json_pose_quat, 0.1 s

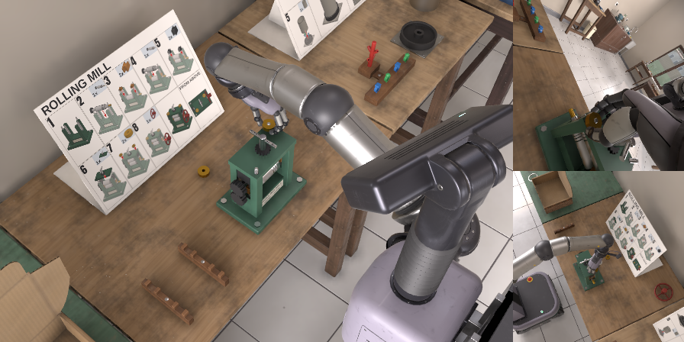R 522 -258 189, -1 0 -100, -92 -38 1, 22, tips 8 23 103, 19 56 105, 3 59 105, -10 54 102. Base. Camera -21 466 1241, 37 -46 -81, -78 -63 0
{"arm": {"position": [0.522, -0.258, 0.189], "rotation": [0.003, 0.832, -0.555, -0.002], "gripper": 0.022, "thumb": [0.008, 0.023, 0.103], "index": [0.019, 0.056, 0.105], "middle": [0.003, 0.059, 0.105], "ring": [-0.010, 0.054, 0.102]}, "base": [0.000, 0.000, 0.000]}

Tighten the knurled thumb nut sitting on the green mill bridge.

{"arm": {"position": [0.520, -0.257, 0.189], "rotation": [0.002, 0.832, -0.555, -0.003], "gripper": 0.008, "thumb": [0.010, 0.026, 0.103], "index": [0.019, 0.055, 0.105], "middle": [0.003, 0.058, 0.105]}}
